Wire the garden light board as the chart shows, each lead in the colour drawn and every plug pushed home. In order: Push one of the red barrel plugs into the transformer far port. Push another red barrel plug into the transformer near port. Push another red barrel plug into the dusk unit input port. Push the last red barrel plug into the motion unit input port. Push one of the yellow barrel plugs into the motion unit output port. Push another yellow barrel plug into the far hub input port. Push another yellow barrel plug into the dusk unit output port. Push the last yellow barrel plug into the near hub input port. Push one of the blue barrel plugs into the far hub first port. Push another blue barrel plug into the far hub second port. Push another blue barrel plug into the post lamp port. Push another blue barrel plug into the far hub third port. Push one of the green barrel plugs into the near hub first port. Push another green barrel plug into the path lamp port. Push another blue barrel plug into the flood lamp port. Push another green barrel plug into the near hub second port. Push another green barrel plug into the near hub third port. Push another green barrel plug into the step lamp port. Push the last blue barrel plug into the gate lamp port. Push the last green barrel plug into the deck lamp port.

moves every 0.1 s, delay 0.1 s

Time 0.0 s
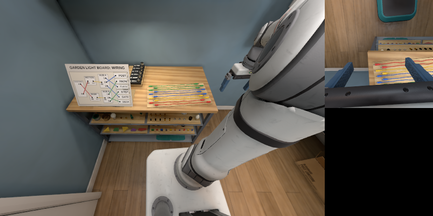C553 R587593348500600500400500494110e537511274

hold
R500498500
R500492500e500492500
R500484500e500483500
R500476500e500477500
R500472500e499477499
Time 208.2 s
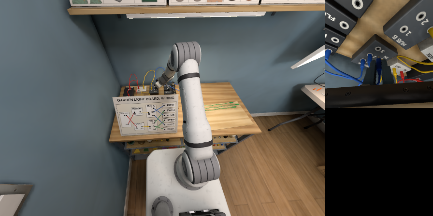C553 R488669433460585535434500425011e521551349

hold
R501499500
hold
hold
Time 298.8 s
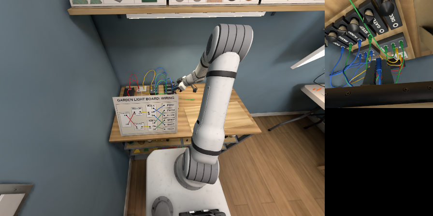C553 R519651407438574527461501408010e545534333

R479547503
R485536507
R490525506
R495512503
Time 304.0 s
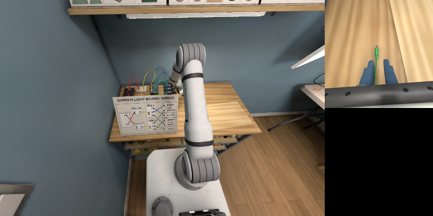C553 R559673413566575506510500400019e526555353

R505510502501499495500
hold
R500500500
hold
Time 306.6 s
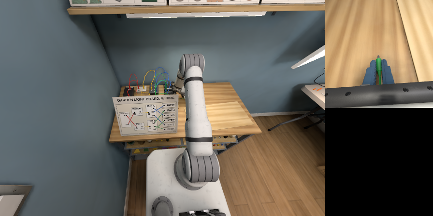C553 R572685415567574508512500401011e533565358

R485454483497502533500
R483458480496502534500
R480463477496502534500
R479467475497502534500
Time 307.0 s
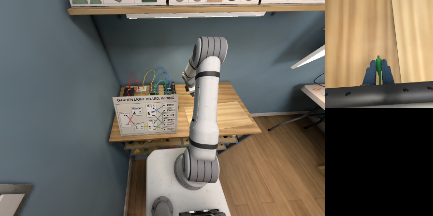C553 R566667409532595504510501401011e541544344

R477469472497502535500
R476471471497502535500
R473472471497502535500
R469474472497502534500
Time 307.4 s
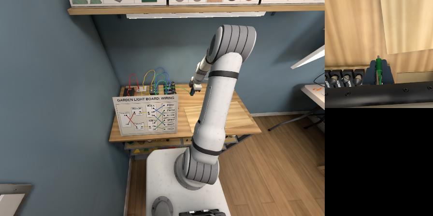C553 R556653397480598501506502400011e551533330

R461478473497503534500
R453486476498503532500
R446502484498503525500
R443519494499503517500
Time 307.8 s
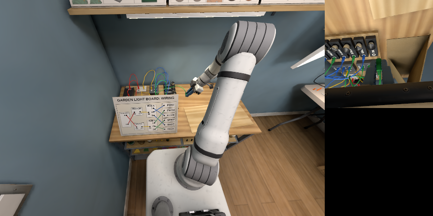C553 R543646389445583500501501400011e553531327

R445533505499502509500
R451541513500501504500
R460541517
R467538517
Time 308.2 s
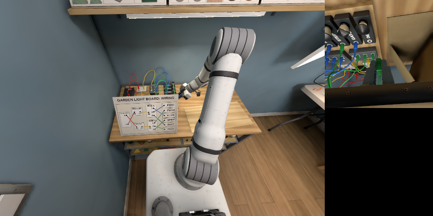C553 R522657390432574502498501400011e549538337

R477530514
R484521511
R492511506
hold
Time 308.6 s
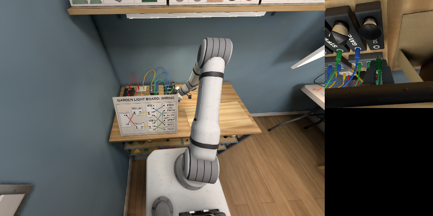C553 R512670396432574502498501400011e544548347

hold
hold
R500504499
R500507499
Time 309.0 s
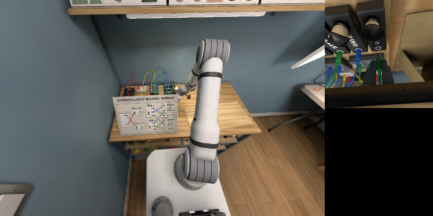C553 R511671397432574502498501400011e544548347

R500509499
R500509500
R500509500
R500509500
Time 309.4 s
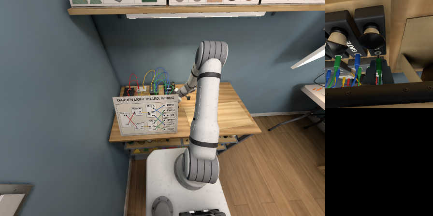C553 R511674396432574502498501400011e544551349

R500509500
R500511499
R501513499
R501514499
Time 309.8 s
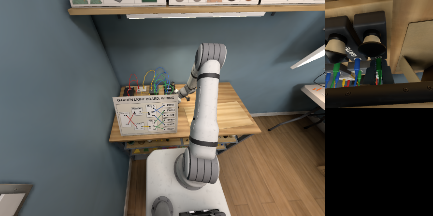C553 R511677397431573502498501400011e544553351

R500512499
R499510499
R499506499
R500503499
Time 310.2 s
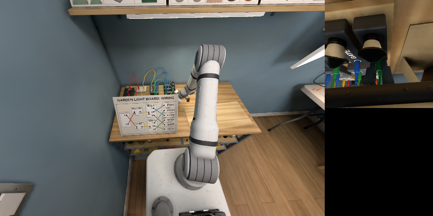C553 R511678397431572502498501400011e545555353

R500502499
hold
hold
R500500500500500500500
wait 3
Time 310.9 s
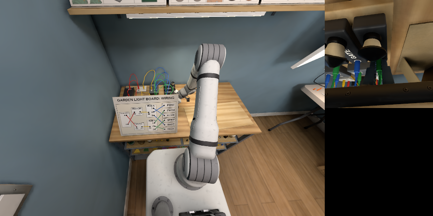C553 R511678396432573502498501400011e544554351

R500500500500500500510
R500500500500500500508
hold
hold
R503495500
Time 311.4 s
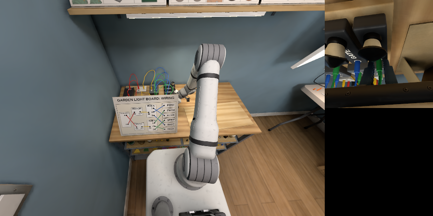C553 R511678396432573502498501400019e544554351

R511485499
R521473499
R532462499500500498500
R540457499499500495500
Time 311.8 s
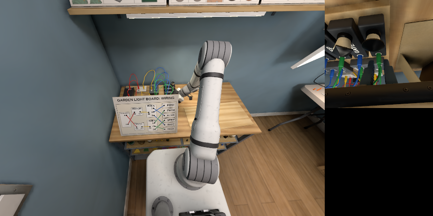C553 R516671396432573502498501400019e547550348

R545455499499500492500
R545458500499500490500
R542463500500500490500
R536469500499499491500
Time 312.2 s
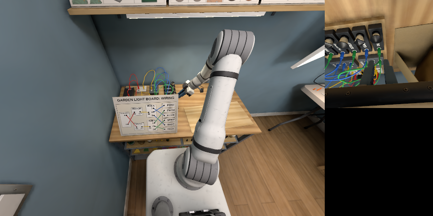C553 R534653396440580502498500400019e551539337

R528477500499500493500
R518485500
R508493500500500498500
R502498500
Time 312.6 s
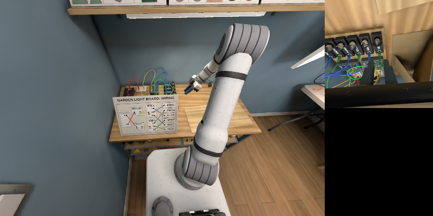C553 R544645395447585501498500400019e553533330

hold
hold
hold
hold
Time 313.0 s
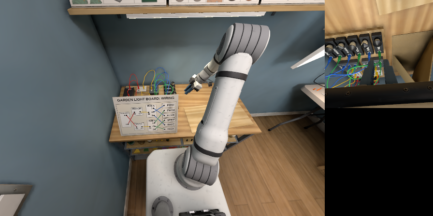C553 R544645396447585501498500400019e553533330

hold
hold
hold
hold
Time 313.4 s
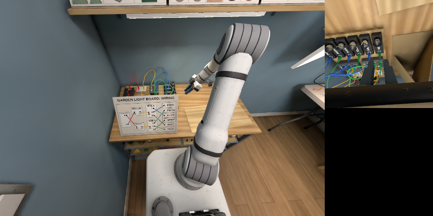C553 R544645396447585501498500400019e553533330

hold
hold
hold
hold
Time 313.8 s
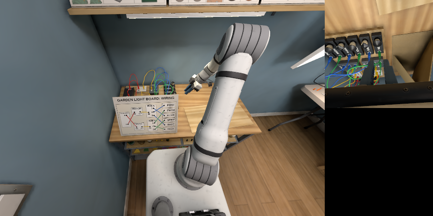C553 R544645396447585501498500400019e553533330

done
